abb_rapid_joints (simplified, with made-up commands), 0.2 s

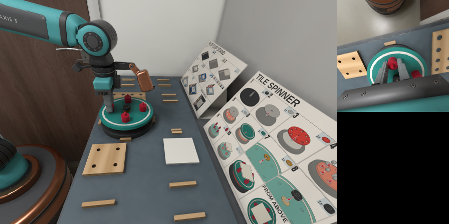R joints 27 -1 102 0 80 -7, 580 -267 94, 0 0 -100, 35 94 0, 25. Base. Camera 526 -763 422, 42 69 -59, 88 -46 7
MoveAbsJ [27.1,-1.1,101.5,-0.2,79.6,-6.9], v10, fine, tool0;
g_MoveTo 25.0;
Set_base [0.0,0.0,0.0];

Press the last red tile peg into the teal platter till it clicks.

MoveAbsJ [27.1,-1.1,101.5,-0.1,79.5,-6.9], v10, fine, tool0;
g_MoveTo 0.0;
Set_base [0.0,0.2,0.0];
